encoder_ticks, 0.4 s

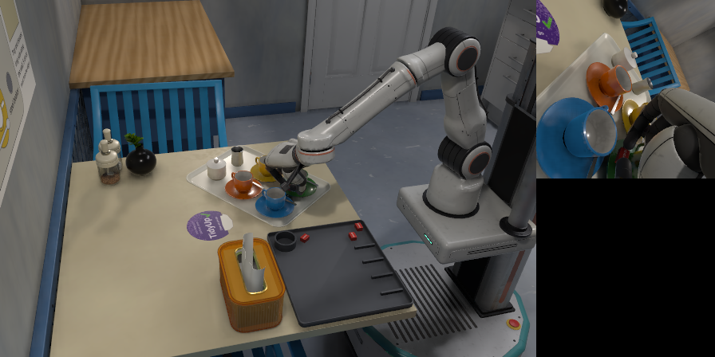R joints -11 17 105 -73 85 60, 567 -74 789, -31 -25 -92, 51 -86 6, 6, tips 24 47 155, 25 85 157, 9 65 89, -14 61 80, -31 59 72. Torso joints 299. Base. Camera 950 1082 1655, -22 -79 -57, -97 25 3
1927,2242,3245,1215,3019,2730,6,24,47,155,25,85,157,9,65,89,-14,61,80,-31,59,72,299,0,0,2048

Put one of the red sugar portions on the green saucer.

1930,2245,3256,1214,3009,2741,0,25,54,152,26,80,155,9,64,89,-15,61,80,-31,59,73,299,0,0,2048
